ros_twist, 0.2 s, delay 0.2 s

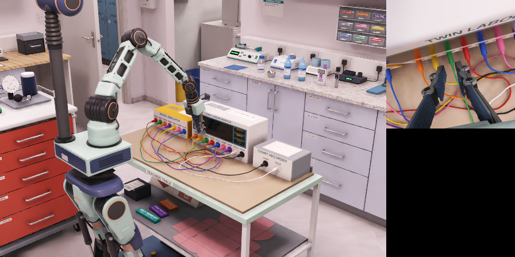R 619 19 127, 31 2 -95, 0 -100 -2, 22. Base. Camera -983 -1633 1036, 64 68 -36, 73 -69 0

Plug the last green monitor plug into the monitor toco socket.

twist: {linear: {x: -0.190, y: 0.000, z: 0.168}, angular: {x: 0.00, y: 0.00, z: 0.00}}
gripper: {position: 0.060}
cmd_vel: {linear: {x: 0.000, y: 0.000}, angular: {z: 0.00}}
